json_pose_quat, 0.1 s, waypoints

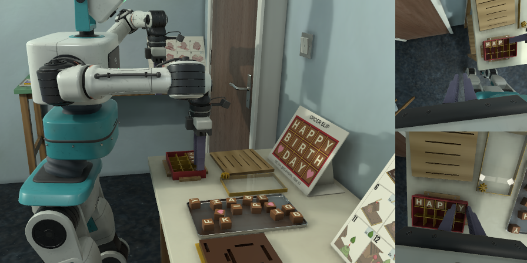R 402 -18 44, 0 0 -100, 16 -99 0, 33. L 260 260 218, 0 0 -100, 16 -99 0, 14. Base. Camera 335 -1200 562, 5 94 -33, 100 -5 2
{"right": {"position": [0.402, -0.018, 0.044], "rotation": [0.001, -0.997, -0.078, 0.001], "gripper": 0.033}, "left": {"position": [0.260, 0.260, 0.218], "rotation": [0.001, -0.997, -0.080, -0.001], "gripper": 0.014}, "base": [0.000, 0.000, 0.000]}

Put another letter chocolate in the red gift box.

{"right": {"position": [0.403, -0.018, 0.048], "rotation": [-0.001, -0.997, -0.073, 0.002]}, "left": {"position": [0.260, 0.259, 0.218], "rotation": [0.000, -0.997, -0.075, -0.002]}}
